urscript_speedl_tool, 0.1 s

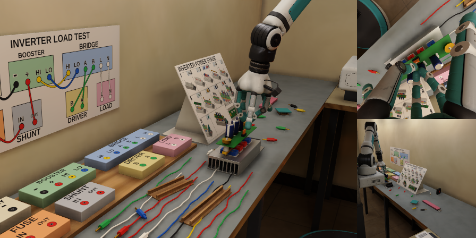R 232 371 1216, -11 99 5, -88 -12 46, 6, tips 0 -10 146, 111 -36 130, 7 8 147, -7 9 147, -113 -37 129. Base. Camera 523, 1 30 95, 100 -5 0

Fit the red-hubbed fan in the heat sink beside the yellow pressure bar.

speedl(in_tool([0.000, 0.000, 0.000, 0.00, 0.00, 0.00]), a=5)
rq_move(217)
set_thumb([0.000, -0.154, -0.023])
set_index([0.004, -0.004, -0.014])
set_middle([0.066, 0.085, -0.004])
set_ring([-0.074, 0.095, 0.007])
set_little([0.000, 0.000, 0.000])
set_base([0.000, 0.000, 0.00])
